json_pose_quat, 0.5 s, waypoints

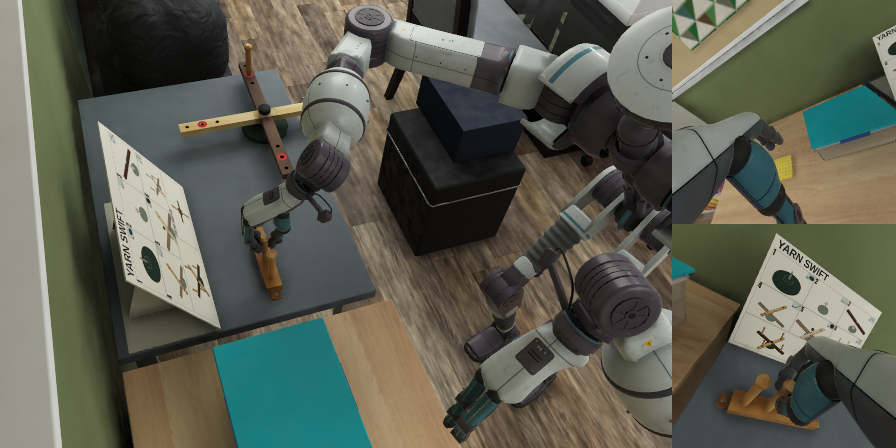R 807 -347 92, 0 0 -100, 86 -51 0, 1, tips 21 46 152, 34 75 155, 8 61 152. L 765 235 345, 0 0 -100, -100 0 0, 119, tips 22 14 152, 30 -130 154, 6 -130 154. Base. Camera 1218 364 1210, -40 -47 -78, -82 57 8
{"right": {"position": [0.807, -0.347, 0.092], "rotation": [0.001, 0.868, 0.496, -0.001], "gripper": 0.001, "thumb": [0.021, 0.046, 0.152], "index": [0.034, 0.075, 0.155], "middle": [0.008, 0.061, 0.152]}, "left": {"position": [0.765, 0.235, 0.345], "rotation": [0.002, 0.707, -0.707, -0.001], "gripper": 0.119, "thumb": [0.022, 0.014, 0.152], "index": [0.030, -0.130, 0.154], "middle": [0.006, -0.130, 0.154]}, "base": [0.000, 0.000, 0.000]}

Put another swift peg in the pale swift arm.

{"right": {"position": [0.807, -0.349, 0.121], "gripper": 0.000, "thumb": [0.023, 0.052, 0.151], "index": [0.033, 0.069, 0.153], "middle": [0.008, 0.061, 0.153]}}
